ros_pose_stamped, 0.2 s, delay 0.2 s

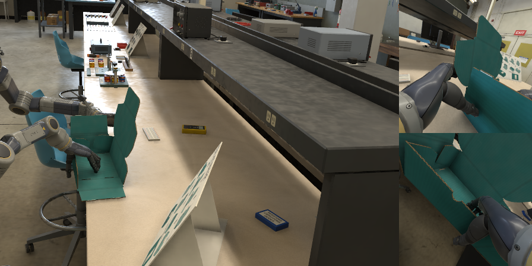R 417 -155 890, 8 2 -100, 96 27 8, 87, tips 15 -3 125, 20 101 126, 3 97 122, -12 90 122, -28 91 109. L 555 44 969, -8 -90 -42, -89 25 -37, 96, tips 15 11 123, 20 -105 124, 4 -106 125, -12 -107 122, -27 -101 104. Base. Camera 279 -1758 1623, 33 88 -33, 94 -33 7
right_pose: {position: {x: 0.4171, y: -0.1545, z: 0.8901}, orientation: {x: 0.602, y: 0.798, z: 0.031, w: 0.025}}
right_gripper: {position: 0.0868}
right_thumb: {thumb_x: 0.0154, thumb_y: -0.0030, thumb_z: 0.1245}
right_index: {index_x: 0.0203, index_y: 0.1007, index_z: 0.1257}
right_middle: {middle_x: 0.0034, middle_y: 0.0968, middle_z: 0.1220}
right_ring: {ring_x: -0.0123, ring_y: 0.0904, ring_z: 0.1216}
right_little: {little_x: -0.0276, little_y: 0.0910, little_z: 0.1086}
left_pose: {position: {x: 0.5553, y: 0.0444, z: 0.9694}, orientation: {x: 0.425, y: -0.727, z: 0.439, w: 0.313}}
left_gripper: {position: 0.0960}
left_thumb: {thumb_x: 0.0146, thumb_y: 0.0112, thumb_z: 0.1233}
left_index: {index_x: 0.0203, index_y: -0.1053, index_z: 0.1242}
left_middle: {middle_x: 0.0041, middle_y: -0.1063, middle_z: 0.1254}
left_ring: {ring_x: -0.0123, ring_y: -0.1066, ring_z: 0.1217}
left_little: {little_x: -0.0271, little_y: -0.1011, little_z: 0.1039}
base: {forward: 0.0000, left: 0.0000, turn_left: 0.000}

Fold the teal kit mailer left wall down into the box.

right_pose: {position: {x: 0.4124, y: -0.1575, z: 0.8719}, orientation: {x: 0.605, y: 0.797, z: 0.000, w: -0.001}}
right_gripper: {position: 0.0718}
right_thumb: {thumb_x: 0.0152, thumb_y: -0.0023, thumb_z: 0.1247}
right_index: {index_x: 0.0207, index_y: 0.1000, index_z: 0.1257}
right_middle: {middle_x: 0.0045, middle_y: 0.0906, middle_z: 0.1251}
right_ring: {ring_x: -0.0123, ring_y: 0.0902, ring_z: 0.1216}
right_little: {little_x: -0.0280, little_y: 0.0925, little_z: 0.1080}
left_pose: {position: {x: 0.5342, y: 0.0436, z: 0.9813}, orientation: {x: 0.492, y: -0.692, z: 0.455, w: 0.268}}
left_thumb: {thumb_x: 0.0177, thumb_y: 0.0122, thumb_z: 0.1233}
left_index: {index_x: 0.0202, index_y: -0.1056, index_z: 0.1240}
left_middle: {middle_x: 0.0040, middle_y: -0.1061, middle_z: 0.1255}
left_ring: {ring_x: -0.0120, ring_y: -0.1068, ring_z: 0.1213}
left_little: {little_x: -0.0280, little_y: -0.1033, little_z: 0.1024}
base: {forward: 0.0000, left: -0.0001, turn_left: 0.000}
